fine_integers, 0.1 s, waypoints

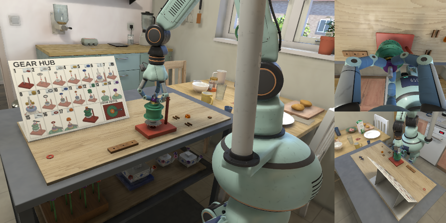R 324 124 149, 0 0 -100, -57 -82 0, 21, tips 0 -17 130, 17 2 130, -16 14 131. Base. Camera -295 715 466, 62 -68 -39, -71 -70 8
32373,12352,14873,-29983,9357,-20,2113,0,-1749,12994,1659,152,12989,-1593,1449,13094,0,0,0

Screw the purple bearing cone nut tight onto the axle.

32232,12422,14886,-29662,10281,-160,718,100,-349,11999,-1278,879,11101,132,-1379,10890,9,38,1
